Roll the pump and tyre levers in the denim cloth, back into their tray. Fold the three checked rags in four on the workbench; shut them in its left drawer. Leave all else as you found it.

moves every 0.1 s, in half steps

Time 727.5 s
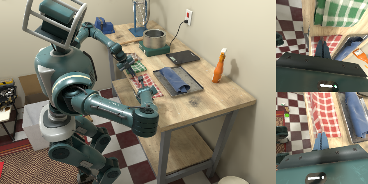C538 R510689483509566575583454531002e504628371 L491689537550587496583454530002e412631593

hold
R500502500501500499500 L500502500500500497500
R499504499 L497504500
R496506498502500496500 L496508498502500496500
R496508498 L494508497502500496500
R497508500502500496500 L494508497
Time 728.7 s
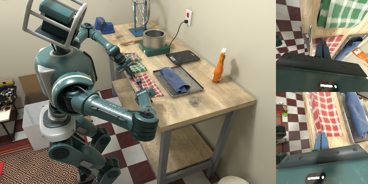C538 R509691482511564576582451530002e503631369 L490691537553585497581450530002e410633593

hold
hold
hold
L499500499
hold
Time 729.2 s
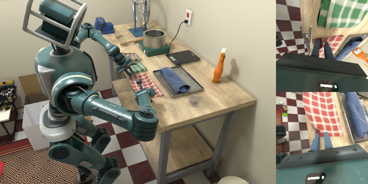C538 R509691482511564576582451530016e503631369 L490691536553585497581450530016e410633593

R499500499
L499498499
R497500500
hold
hold
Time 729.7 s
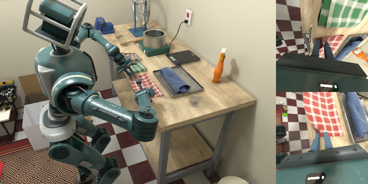C538 R509691482511564576582451530016e503631369 L489691536553585497581450530016e410633593

R499498499 L499500501
R497496497 L494498500
R496496493 L490496498
R493494490 L490492498
R490492487 L487490498
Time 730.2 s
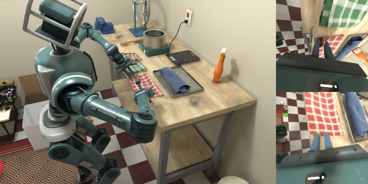C538 R508690481511564576582451530016e502631368 L488690536553585497581450530016e409633593

R489490486 L484490498
R489490486 L486490497
R492490486 L489490497
R493490481497500503500 L489488497500500503500
R493488479497500506500 L489486497498500507500
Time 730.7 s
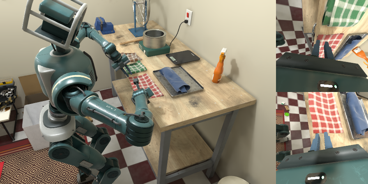C538 R505687476510565575582452531016e499629363 L484687535552585497582451530016e406632594

R492484477498500510500e485476484 L492482497498500510500
R493482476495500513500e485468481 L493480496497500511500
R495482474495500513500 L493478496495500513500
R496482473495500513500 L494478497494500511500
R496484476496500510500 L496480496496500510500
